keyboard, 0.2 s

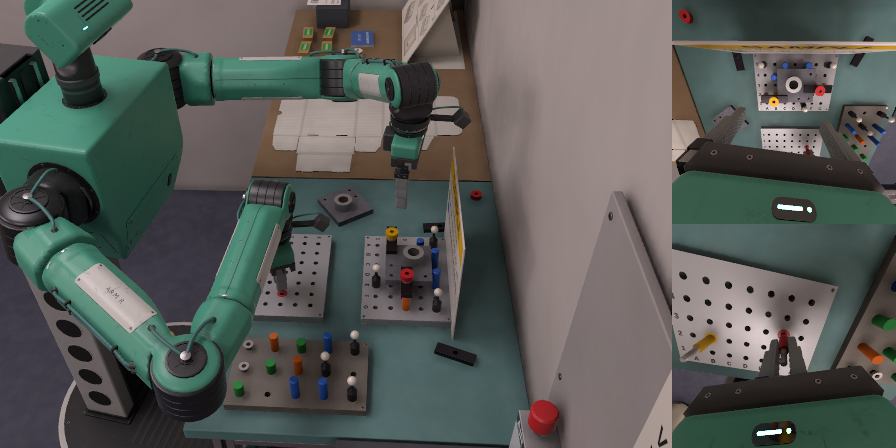R -140 969 935, 0 100 1, 30 1 -95, 13. L 111 788 1011, 0 100 0, -24 0 -97, 110. Camera 1886, -2 66 75, 100 3 0

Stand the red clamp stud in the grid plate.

R> f5 x13
